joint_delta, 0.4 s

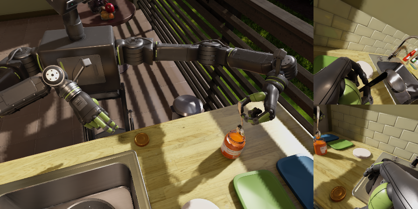R joints 91 23 -74 132 -127 76 -80, 350 97 145, -1 49 -87, 93 33 18, 74, tips 15 2 124, 24 91 125, 6 92 125, -10 40 66, -21 39 60. L joints 88 78 -67 52 140 -86 6, 468 500 219, -1 -89 -45, -100 -2 6, 0, tips 18 -34 107, 20 -52 108, 7 -44 68, -10 -42 60, -21 -40 54. Torso joints 370. Camera 828 183 706, -68 12 -73, 18 98 -1

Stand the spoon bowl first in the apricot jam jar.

R500500500500500500500499t500500500i500500500m500501500r500500500l500500500 L430514495513548534449500t500498498i500504498m500500501r500500500l500500501
